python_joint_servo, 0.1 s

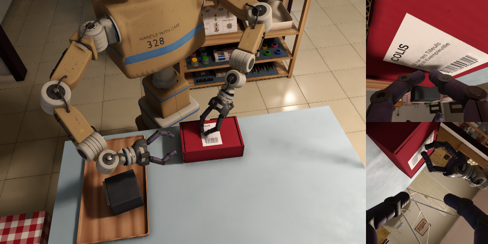R joints 84 56 -114 73 2 63 33, 469 -248 171, 11 95 -28, -53 29 80, 45, tips 0 -31 146, 0 30 146. L joints 89 7 -108 77 -30 11 -10, 444 -82 93, 6 -67 -74, 100 9 0, 4, tips 0 10 146, 0 -10 147. Torso joints 493. Base. Camera 1058 -534 1054, -56 33 -76, 57 82 -7
right.servo_j([1.461, 0.981, -1.986, 1.267, 0.038, 1.096, 0.572])
right.gripper.move(0.045)
right.move_thumb(0.000, -0.031, 0.146)
right.move_index(0.000, 0.030, 0.146)
left.servo_j([1.553, 0.115, -1.890, 1.337, -0.521, 0.187, -0.167])
left.gripper.move(0.004)
left.move_thumb(0.000, 0.010, 0.146)
left.move_index(0.000, -0.010, 0.147)
torso.move(0.493)
base.move(0.000, 0.000, 0.000)

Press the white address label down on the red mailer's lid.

right.servo_j([1.463, 0.982, -1.988, 1.271, 0.037, 1.093, 0.571])
left.servo_j([1.564, 0.189, -1.879, 1.491, -0.529, 0.113, -0.137])
left.gripper.move(0.005)
left.move_thumb(0.000, 0.011, 0.146)
